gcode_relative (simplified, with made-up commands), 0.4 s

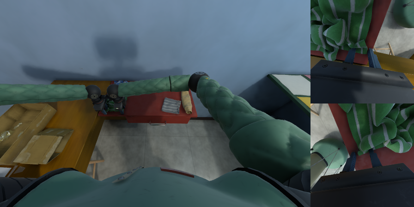R 592 254 773, 2 0 -100, 100 -1 2, 40. L 584 383 773, 2 0 -100, -100 2 -2, 35. Base. Head 0 52. Camera 137 6 1436, 62 0 -79, 0 -100 0

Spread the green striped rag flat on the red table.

T1 G91 G1 X6.0 Y0.2 Z0.1 A0.1 B0.4 C0.0 S24.3
T2 G91 G1 X5.8 Y0.2 Z0.8 A0.0 B0.6 C0.0 S23.4
